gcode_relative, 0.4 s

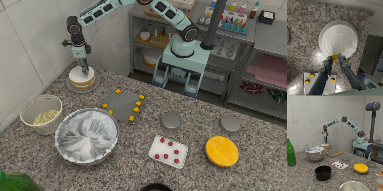R 413 -461 993, -1 1 -100, -92 -40 1, 23. Base. Camera 1096 137 1784, -61 -22 -76, -37 93 3

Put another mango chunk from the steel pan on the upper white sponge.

G91 G1 X-1.0 Y-76.7 Z0.6 A0.0 B0.0 C0.0 S21.9
